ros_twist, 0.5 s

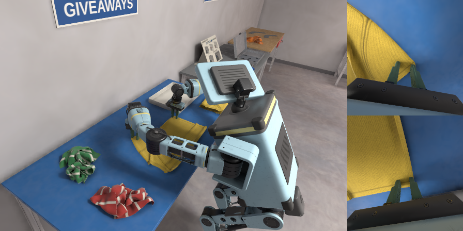R 585 -211 815, 0 0 -100, 100 1 0, 23. L 669 131 816, 0 0 -100, 100 1 0, 27. Base. Camera 0 958 1694, 38 -74 -56, -86 -50 8

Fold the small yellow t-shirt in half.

right_twist: {linear: {x: -0.009, y: 0.000, z: -0.009}, angular: {x: 0.00, y: -0.01, z: 0.00}}
right_gripper: {position: 0.012}
left_twist: {linear: {x: 0.000, y: 0.000, z: -0.009}, angular: {x: 0.00, y: 0.00, z: 0.00}}
left_gripper: {position: 0.014}
cmd_vel: {linear: {x: 0.000, y: 0.000}, angular: {z: 0.000}}
